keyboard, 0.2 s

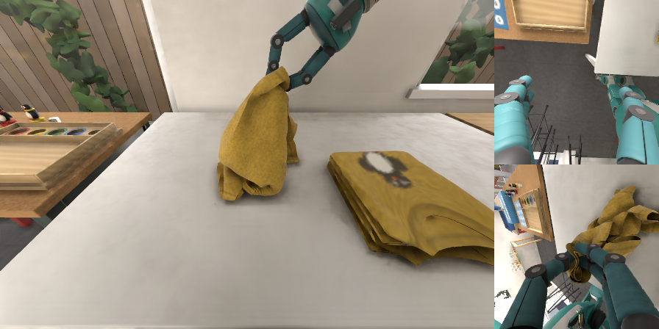R 51 68 342, -69 72 -1, 72 69 0, 0, tips 0 -8 146, 12 5 147, -12 5 147. L -466 -113 127, 0 100 0, 100 0 0, 126, tips 0 75 145, 12 -74 147, -12 -74 147. Base. Head 0 38. Camera 268, 0 62 79, 100 0 0

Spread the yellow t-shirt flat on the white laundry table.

R> a13 r22 s1 j1
